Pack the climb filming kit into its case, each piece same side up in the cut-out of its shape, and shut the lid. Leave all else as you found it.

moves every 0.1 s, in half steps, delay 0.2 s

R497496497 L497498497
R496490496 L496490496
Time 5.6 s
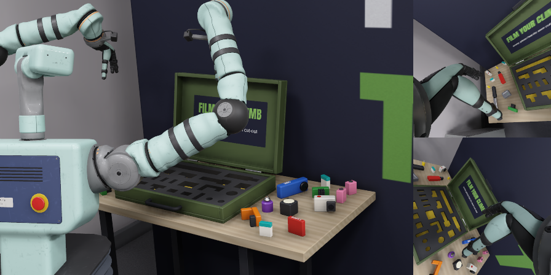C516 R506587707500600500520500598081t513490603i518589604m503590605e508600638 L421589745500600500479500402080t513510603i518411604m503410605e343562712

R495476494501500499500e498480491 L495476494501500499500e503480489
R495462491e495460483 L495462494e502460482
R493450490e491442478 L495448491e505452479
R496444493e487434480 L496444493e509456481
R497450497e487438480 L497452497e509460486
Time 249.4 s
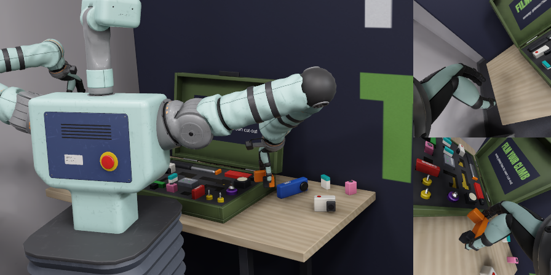C516 R533661700500600500486500599065t513501605i518579607m504578605e559581618 L388614766500600500467500406044t513489605i518432606m503432606e314576711

R454482533497474506500
R446488536497470508500
R443492535497468508500
R443496535495468507500
R442498537495466507500
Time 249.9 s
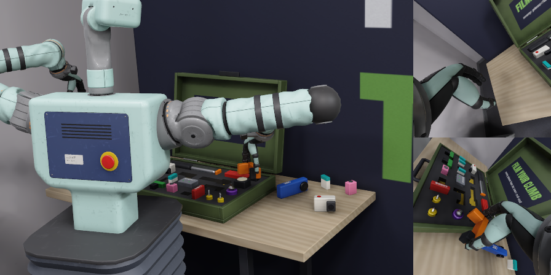C516 R521658710494600495462502592065t513501605i518579607m504578605e563597626 L388614767500600500467500406044t513489605i518432606m503432606e314576711

R441496540494466508500
R441498540493468507500
R443500538494468505500
R444502537494468505500t501517501i499493501m500490500
R449512533493472504500
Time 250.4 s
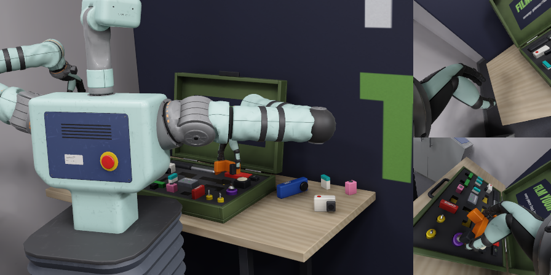C516 R506658720491599487436505577065t513501605i518579607m504578605e563611643 L388614767500600500467500406044t513489605i518432606m503432606e314576711

R453522529494474503500
R464536522497480503500
R475546514499488501500
R488538505500494500500
R497520500
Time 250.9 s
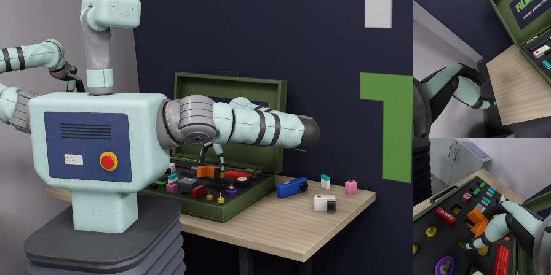C516 R493667728493597478419507558066t513501606i517579607m503578605e555623664 L388614767500600500467500406044t513489605i518432606m503432606e314576711

R500508497
hold
R501496499
hold
hold
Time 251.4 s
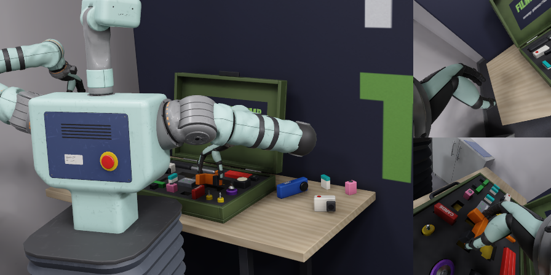C516 R493671728493597479418506557066t513501606i517579607m503578605e554625664 L388614767500600500467500406044t513489605i518432606m503432606e314576711

hold
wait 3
R503500497499498499500
R504502499499498496500t499516500
R504502499
R501502499
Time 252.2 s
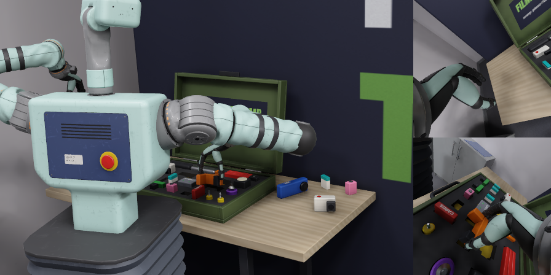C516 R494671729494597478418508557066t513501606i517579607m503578605e554625664 L388614767500600500467500406044t513489605i518432606m503432606e314576711

R500502497
R500504497
R497502500
R497498500501500501500
R500498497504500507500
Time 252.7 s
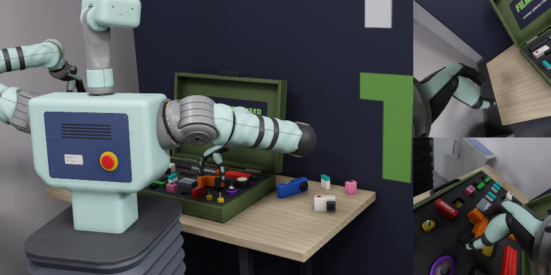C516 R494673729495597478418508557066t512501605i517579607m503578605e554626664 L388614767500600500467500406044t513489605i518432606m503432606e314576711

R504500496507502510500
R507500499507502507500
R507498502506500500500
R500502497513500491500
R493506490522500483500
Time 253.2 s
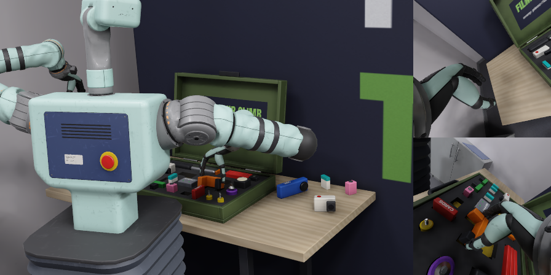C516 R495673729490598483418502558066t513501605i517579607m503578605e554628661 L388614767500600500467500406044t513489605i518432606m503432606e314576711

R492508488523500484500
R493510490519500488500
R496508493512500492500t501518500i500492501m500489499
R499508496
hold
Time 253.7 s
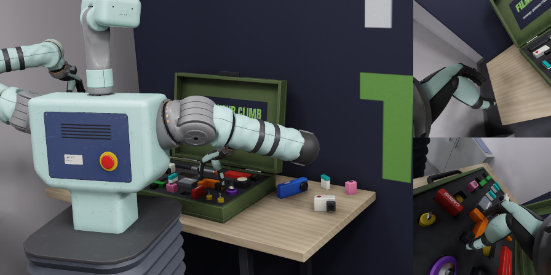C516 R494677728502600500419502558065t513501605i517579607m503578605e555630657 L388614767500600500467500406044t513489605i518432606m503432606e314576711

hold
hold
Rt500514501i500495501m500492500
Rt500505500i500498500m500497500
R500494497t500499500i500501500m500501500
R500482497t500499500m500501500
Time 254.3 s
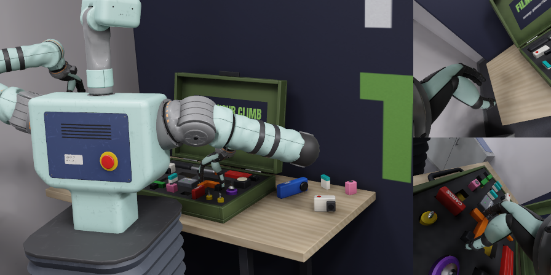C516 R494677728502600500419502558066t513500605i517579607m503578606e555630656 L388614767500600500467500406044t513489605i518432606m503432606e314576711

R499466499i500501500m500501500
R499452499
R502448496i500503499m501497500
R512456489500502500500t500506500i500498499m501492500
R524468481t500509500i500493499m500488500
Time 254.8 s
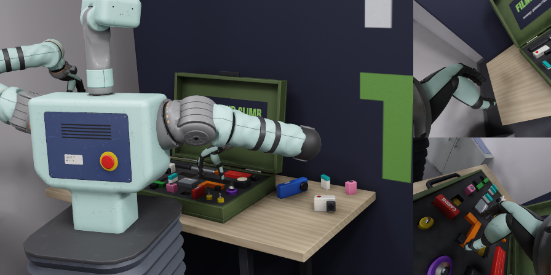C516 R494668728502600501419502558068t513499605i517581607m503579605e557625657 L388614767500600500467500406044t513489605i518432606m503432606e314576711

R543478470500506500500t500508499i500492499m500488500
R560484462500510500500t499508499i501492499m500495500
R576490458499510501500t499508500i501490500m500496500
R587496459499512501500t500502500i500498500m500497499
R592500465500514500500t501508499i500495500m500495499
